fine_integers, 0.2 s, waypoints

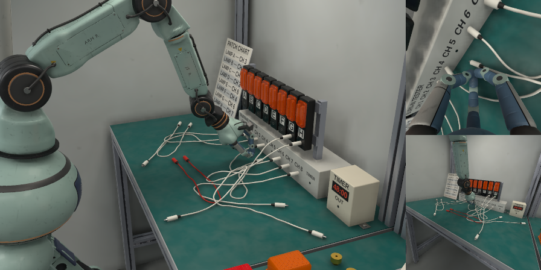R 626 55 44, 65 -5 -76, -76 -8 -64, 0, tips 0 -5 147, 8 4 147, -8 5 147. Base. Camera 23 -1136 681, 32 86 -40, 94 -35 -2
62553,5490,4365,-18935,17760,-7452,0,0,-483,14664,794,449,14703,-775,460,14735,0,0,0

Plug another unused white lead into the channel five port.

63957,4962,3865,-19815,16419,-7383,584,0,-1388,14660,1196,751,14649,-1173,760,14679,4,-4,-1
